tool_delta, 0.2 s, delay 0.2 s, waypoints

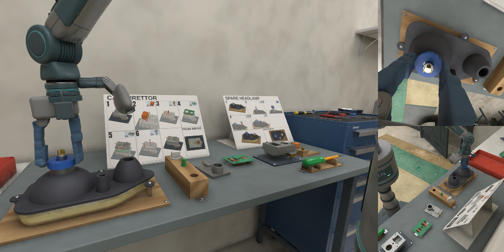R -271 162 434, 6 100 3, 89 -7 44, 53. Base. Camera 285, 0 18 98, 100 -2 0

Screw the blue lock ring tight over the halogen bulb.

R485495504500494568489 B500500500
